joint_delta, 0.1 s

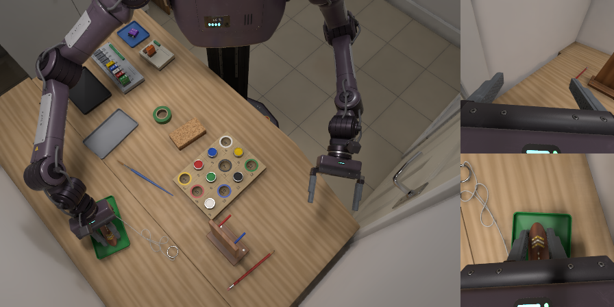R joints 33 54 -32 69 -60 -14 -130, 593 -395 23, 41 23 -88, 48 -88 0, 31. L joints -16 26 1 113 -16 -17 -149, 565 240 128, 93 -25 -28, -24 -97 6, 110. Torso joints 784. Base. Camera 781 -39 1035, -39 1 -92, 8 100 -2

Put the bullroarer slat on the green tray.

R501497498493503502495511
